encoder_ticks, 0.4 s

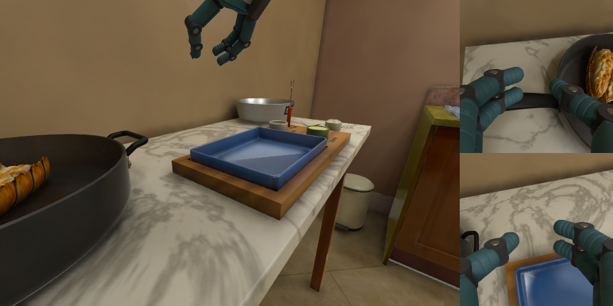R joints 84 102 -62 135 -118 64 -18, 480 -329 1121, 77 -7 -64, -9 -100 0, 34, tips 0 -26 146, 12 25 146, -12 25 147. L joints 58 63 -19 136 54 -97 148, 480 215 1118, 76 -10 -64, -12 -99 1, 25, tips 0 22 146, 12 -21 147, -12 -21 147. Torso joints 478. Base. Head -46 20. Camera 173 -66 1073, 65 -67 -34, -72 -70 0
3001,3211,1345,3589,700,2778,1845,34,0,-26,146,12,25,146,-12,25,147,2707,2770,1833,3594,2660,948,3733,25,0,22,146,12,-21,147,-12,-21,147,478,0,0,2048,1526,2277

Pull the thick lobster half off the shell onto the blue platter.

3000,3215,1345,3590,701,2775,1845,34,0,-25,146,12,25,146,-12,25,147,2710,2769,1831,3596,2660,945,3735,26,0,22,146,12,-21,147,-12,-21,147,478,2,56,2070,1526,2277
